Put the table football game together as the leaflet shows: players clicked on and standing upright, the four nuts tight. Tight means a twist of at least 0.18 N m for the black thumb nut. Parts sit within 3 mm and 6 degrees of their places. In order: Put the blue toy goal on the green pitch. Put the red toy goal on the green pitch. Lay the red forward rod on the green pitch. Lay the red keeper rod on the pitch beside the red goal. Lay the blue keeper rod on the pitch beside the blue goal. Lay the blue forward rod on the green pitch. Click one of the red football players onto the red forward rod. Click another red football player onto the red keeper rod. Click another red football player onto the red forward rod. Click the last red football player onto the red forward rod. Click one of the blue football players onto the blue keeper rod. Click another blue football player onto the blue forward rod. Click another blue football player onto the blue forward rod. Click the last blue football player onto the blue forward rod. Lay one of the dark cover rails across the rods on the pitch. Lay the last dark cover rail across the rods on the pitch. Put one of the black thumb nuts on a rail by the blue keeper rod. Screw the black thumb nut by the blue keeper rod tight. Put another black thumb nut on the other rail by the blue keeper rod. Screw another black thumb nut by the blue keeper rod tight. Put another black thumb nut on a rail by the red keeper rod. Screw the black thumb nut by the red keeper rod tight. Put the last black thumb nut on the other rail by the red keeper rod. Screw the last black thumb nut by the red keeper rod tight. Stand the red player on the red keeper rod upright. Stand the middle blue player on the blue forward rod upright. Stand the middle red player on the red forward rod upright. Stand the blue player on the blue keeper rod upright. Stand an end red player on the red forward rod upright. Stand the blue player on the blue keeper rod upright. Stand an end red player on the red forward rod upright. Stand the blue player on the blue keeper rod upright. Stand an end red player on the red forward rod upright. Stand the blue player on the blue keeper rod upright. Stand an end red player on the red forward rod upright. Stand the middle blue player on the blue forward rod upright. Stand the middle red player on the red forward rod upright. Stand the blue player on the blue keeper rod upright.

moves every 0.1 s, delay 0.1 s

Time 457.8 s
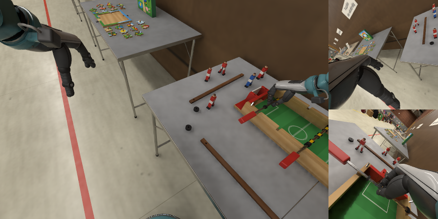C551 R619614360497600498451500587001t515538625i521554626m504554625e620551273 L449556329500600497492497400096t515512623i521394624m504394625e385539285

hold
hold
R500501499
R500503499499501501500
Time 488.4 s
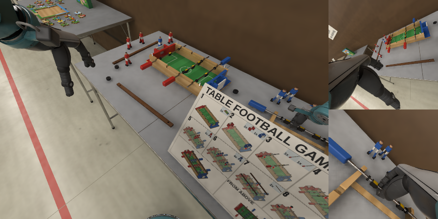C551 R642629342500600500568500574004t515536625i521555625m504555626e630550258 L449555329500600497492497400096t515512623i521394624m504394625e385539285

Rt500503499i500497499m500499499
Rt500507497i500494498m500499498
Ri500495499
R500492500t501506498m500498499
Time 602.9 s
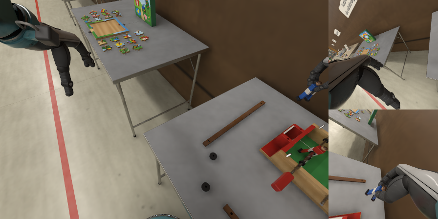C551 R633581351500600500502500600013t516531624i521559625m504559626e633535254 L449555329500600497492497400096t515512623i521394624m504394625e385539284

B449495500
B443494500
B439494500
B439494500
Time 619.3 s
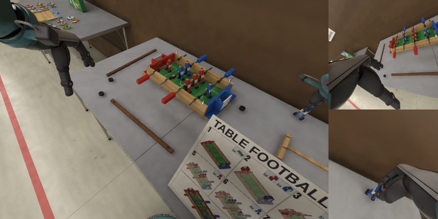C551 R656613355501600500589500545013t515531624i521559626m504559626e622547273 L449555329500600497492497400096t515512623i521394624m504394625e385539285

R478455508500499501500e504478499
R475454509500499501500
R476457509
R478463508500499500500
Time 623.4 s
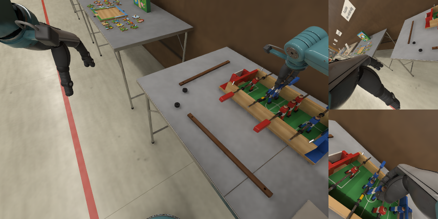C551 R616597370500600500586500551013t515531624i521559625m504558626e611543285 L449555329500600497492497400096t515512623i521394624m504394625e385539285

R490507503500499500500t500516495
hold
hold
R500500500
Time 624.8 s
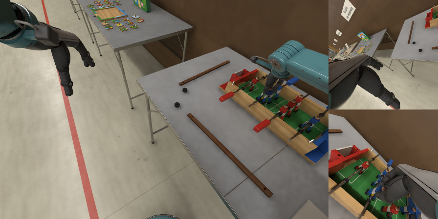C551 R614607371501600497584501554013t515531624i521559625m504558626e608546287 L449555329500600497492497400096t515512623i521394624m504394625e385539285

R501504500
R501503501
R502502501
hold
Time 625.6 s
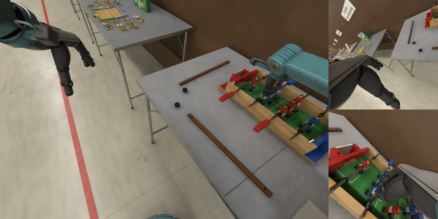C551 R615608371501600498584501554013t515531624i521559625m504558626e607547287 L449555329500600497492497400096t515512623i521394624m504394625e385539285

R499502499
R499504500
R499505500
R499506500
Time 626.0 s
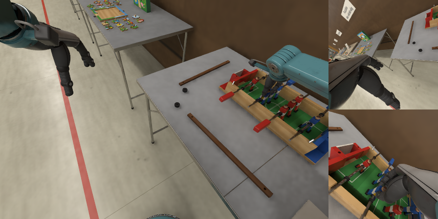C551 R615610371501600497584501554013t515531624i521559625m504558626e607548287 L449555329500600497492497400096t515512623i521394624m504394625e385539285

R500506500
R500505500
R500503500
hold
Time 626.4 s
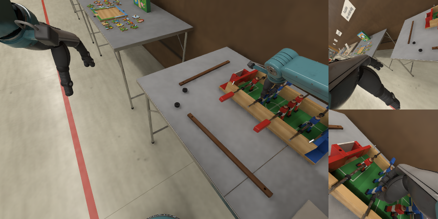C551 R614612371501600497584501554013t515531624i521559625m504558626e606549287 L449555329500600497492497400096t515512623i521394624m504394625e385539285

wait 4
R500500499
hold
hold
hold
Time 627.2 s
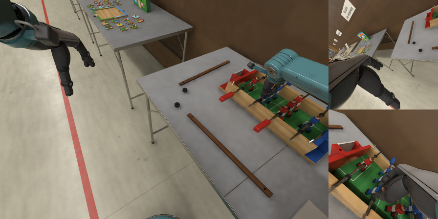C551 R614612371501600498584501554013t515531624i521559625m504558626e607549287 L449555329500600497492497400096t515512623i521394624m504394625e385539285

R500501500t502523492i499487495m501491496
R500503500t502524491i499486495
R500506500500500499500
R500509500t502524491
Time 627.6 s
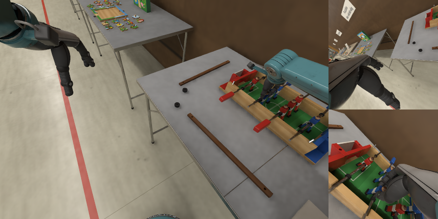C551 R614612371501600498584501554012t515531624i520559625m504558626e606549287 L449555329500600497492497400096t515512623i521394624m504394625e385539285

R500513500500500500500
R501517499i500486494
Rt503524491i500485494
hold
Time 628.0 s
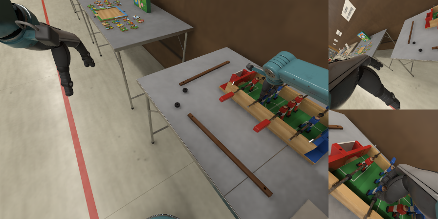C550 R615613372501600499584499554012t515531624i521558625m505558625e606550288 L449555329500600497492497400096t515512623i521394624m504394625e385539285

R500509499
R500504498
R500501499
R500499499
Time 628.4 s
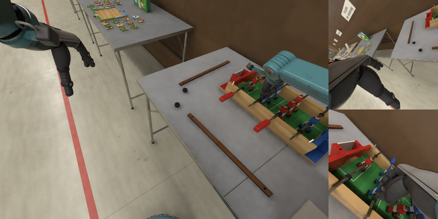C551 R615613371501600498584500554012t515531624i521558625m505558625e606550287 L449555329500600497492497400096t515512623i521394624m504394625e385539285

hold
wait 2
Rt501512496i499492497m500495498
Rt500499500i500499500m500499500
Ri500501500m500501500
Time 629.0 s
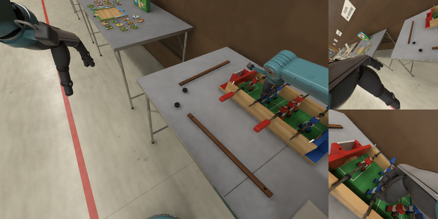C551 R615613371501600498584500554014t515530624i521559625m505558626e606550287 L449555329500600497492497400096t515512623i521394624m504394625e385538285

Rt500499500i500502500m500502500
R500500500t500499500i500502500m500502500
Rt500498500i500503500m500503500
Rt500492500i500509500m500510500
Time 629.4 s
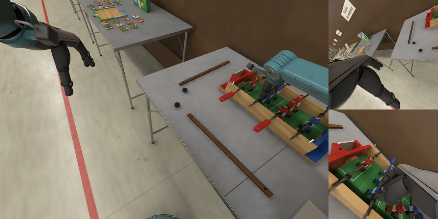C551 R614613371501600498584500554019t515528624i521561625m505561626e606550287 L449555329500600497492497400096t515512623i521394624m504394625e385539285

Rt500492500i500510500m500511499
Rt500495500i500508500
Rt500499500m500505500
hold
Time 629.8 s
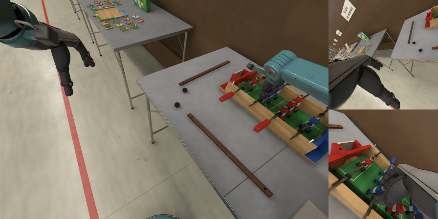C551 R614613371501600498584500554036t515521624i521572625m505571625e607550287 L449555329500600497492497400096t515512623i521394624m504394625e385539285

hold
Rm499502500
hold
R500492500
R500479500m500502501
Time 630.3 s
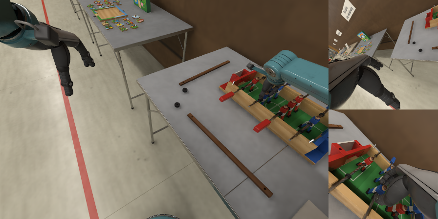C551 R615612371501600498584500554037t515521624i521572625m504573625e607549287 L449555329500600497492497400096t515512623i521394624m504394625e385539285

R493469493m500500501e511483495
R480465481m500499500
R467474468500499500500
R457491459
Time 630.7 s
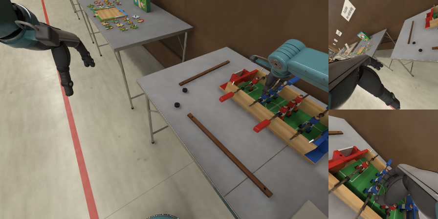C551 R607599364501600499584499555037t515521624i521572625m504573625e614543283 L449555329500600497492497400096t515512623i521394624m504394625e385539285

R452505454500499501500
R451511452e508506491
R451513452499499501500e502507497
R450515452e496510502
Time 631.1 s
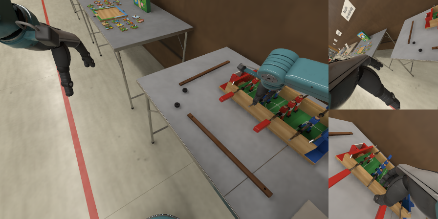C551 R587602344501600500583499556037t515521624i521572625m504573625e617545278 L449555329500600497492497400096t515512623i521394624m504394625e385539285

R450517452499499501500e491514505
R451518453500499500500e486518508
R456521458500499500500e483519510
R463526465e482514513
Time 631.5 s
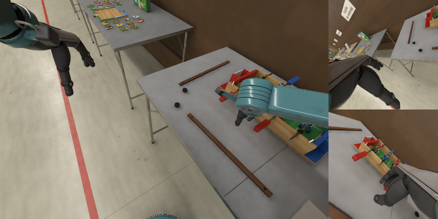C551 R569608327501600501582499557037t515521624i521572625m504573625e612553281 L449555329500600497492497400096t515512623i521394624m504394625e385539285

R473527475e485513510
R485525485e489512505
R493519493
hold
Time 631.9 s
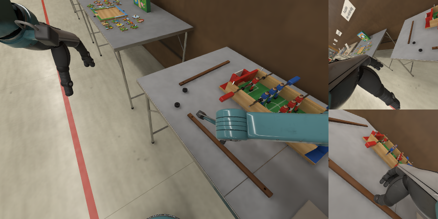C551 R560618317501600500582499557037t515521624i521572625m504573625e607557284 L449555329500600497492497400096t515512623i521394624m504394625e385539285

R499502500500499501500
R500500500
hold
hold
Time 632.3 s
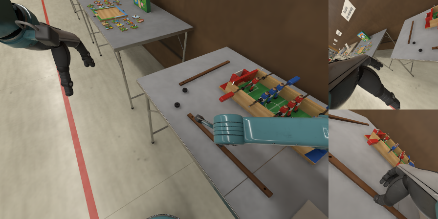C551 R560620317500600500582500558037t515521624i521572625m504573625e607557284 L449555329500600497492497400096t515512623i521394624m504394625e385539285

hold
R500513500
R500525500
R500528500
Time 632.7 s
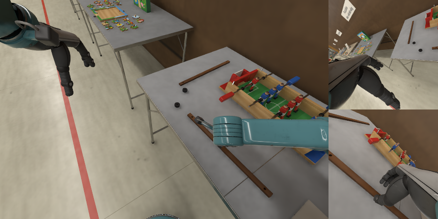C551 R559626317500600500582500558037t515521624i521572625m504573625e607560283 L449555329500600497492497400096t515512623i521394624m504394625e385539285

R500522500
R500512500
R500504500
hold
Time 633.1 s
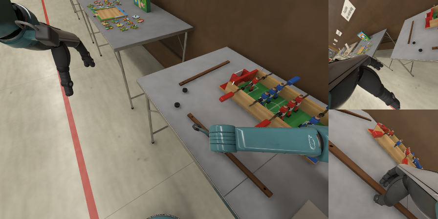C551 R560631317500600500582500558036t515521624i521572625m504572625e606563282 L449555329500600497492497400096t515512623i521394624m504394625e385539285

hold
Rt500504500i500496500m500495500
hold
Rt500504500i500495500m500495500
Rt500504500i500495500m500495500
Ri500495500m500495500
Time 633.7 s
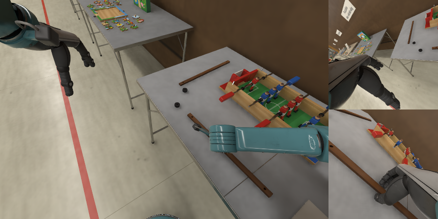C551 R560631317500600500582500558026t515525624i521567625m504566625e606563282 L449555329500600497492497400096t515512623i521394624m504394625e385539285

Rt500504500i500495500m500495500
Rt500504500i500495500m500495500
Rt500504500i500495500m500495500
Rt500504500i500495500m500495500
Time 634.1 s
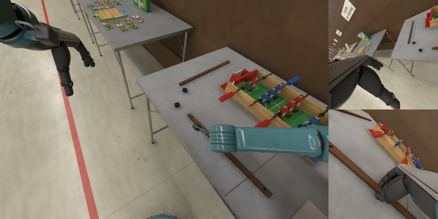C551 R560631317500600500582500558016t515529624i521560626m504560626e606563282 L449555329500600497492497400096t515512623i521394624m504394625e385539285

Rt500499500i500494500m501500500
Rt500504499i499498499m501499499
Rt501510498i499496498m500497499
Rt501515496i499493497m500495498
hold
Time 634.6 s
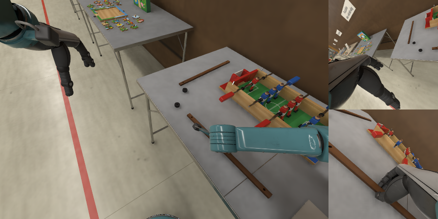C551 R560631317500600500582500558014t515530624i521559625m504559626e606563282 L449555329500600497492497400096t515512623i521394624m504394625e385539285

R501493500t501514496i500491497m500494498e501494503
R502479502e504487504
R509465507499501500500e510480501
R520457515499502500500e517474496
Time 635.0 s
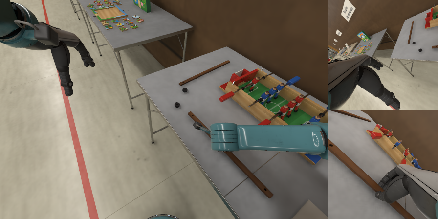C551 R560625317500600500582500558013t515530624i521559625m504559626e608558283 L449555328500600497492497400096t515512623i521394624m504394625e385538285

R532460523500502500500e521472491
R540469530500502500500e522475488
R545477533500502500500e520480486
R548483535500503500500e516484487
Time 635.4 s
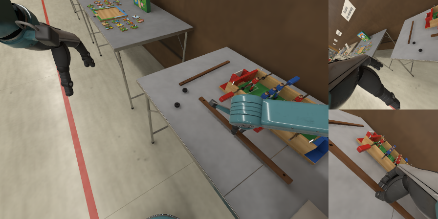C551 R577609330500600499584501555013t515530624i522558625m504559626e617547278 L449555329500600497492497400096t515512623i521394624m504394625e385539285

R549486536500503500500e512487490
R549488536500503500500e508491493
R547491535501503499500e504493497
R544494532501502499500e501494500
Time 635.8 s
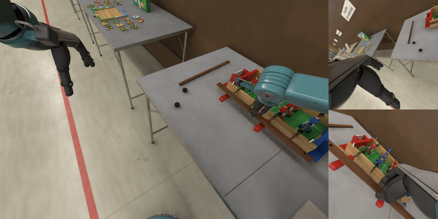C551 R595604343499600499586501551013t515530624i522558625m504559626e620543275 L449555329500600497492497400096t515512623i521394624m504394625e385539285

R536500526
R526506519501501500500
R515508511
R505505505
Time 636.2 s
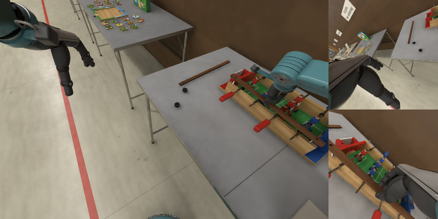C551 R609605353499600499587501550013t515530624i522558625m504559626e620543276 L449555329500600497492497400096t515512623i521394624m504394625e385539285

hold
hold
hold
hold
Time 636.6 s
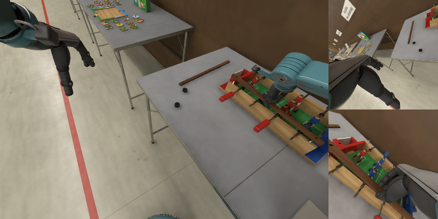C551 R609605354500600500587500550013t515530624i522558625m504559626e619543277 L449555329500600497492497400096t515512623i521394624m504394625e385538285

R500502500499499499500
R500503500498497498500
hold
R500501500
R500500500500499500500
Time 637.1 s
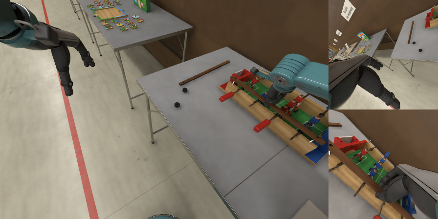C551 R609606354502600498585500552013t515530624i522558625m504559626e619544277 L449555329500600497492497400096t515512623i521394624m504394625e385539285

hold
hold
R500500500500500501500
hold
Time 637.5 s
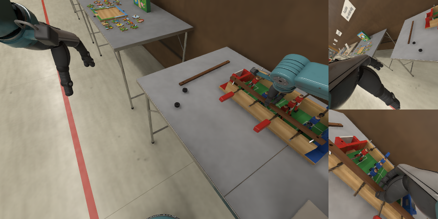C551 R609606354501600498585500553013t515530624i522558625m504559626e619544277 L449555329500600497492497400096t515512623i521394624m504394625e385539285

R500499499
hold
hold
hold
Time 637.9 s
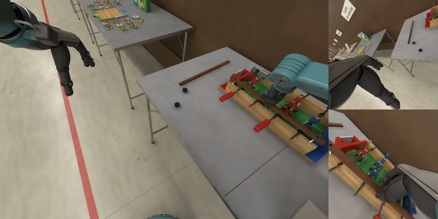C551 R609606354501600498585500553013t515530624i522558625m504559626e619543276 L449555329500600497492497400096t515512623i521394624m504394625e385539285

hold
R499501501
R499502502
R499503501
R500504500
Rt500514496m501494497
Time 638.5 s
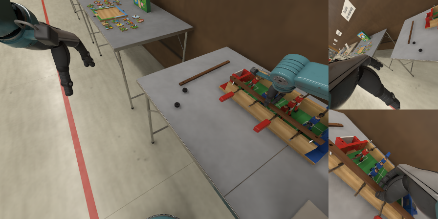C551 R609607354501600498585500553013t515530624i522558625m504559626e619544277 L449555329500600497492497400096t515512623i521394624m504394625e385539285

R501502499
hold
R500501499
R500501500
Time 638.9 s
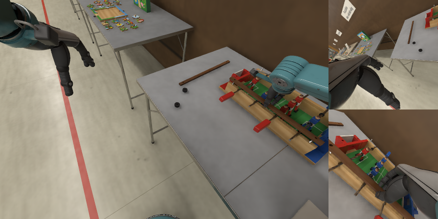C551 R609608354501600498585500553013t515530624i522558625m504558625e619544277 L449555329500600497492497400096t515512623i521394624m504394625e385539285

R501501501
R500501501
R498501499
R498501499
